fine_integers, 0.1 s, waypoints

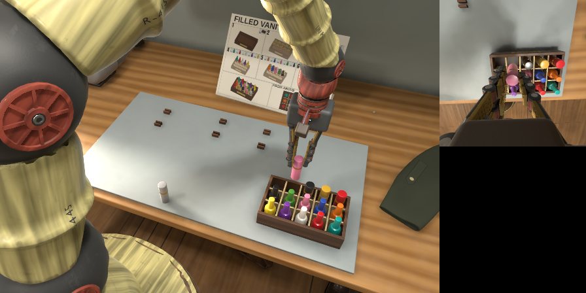R 574 -159 184, 1 0 -100, 10 -99 0, 22. Base. Camera -22 -247 820, 61 32 -72, 45 -89 -1
57440,-15904,18405,31361,1620,107,2179,0,0,0

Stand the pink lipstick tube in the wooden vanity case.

57527,-15996,16156,31374,1615,108,6,45,21,1
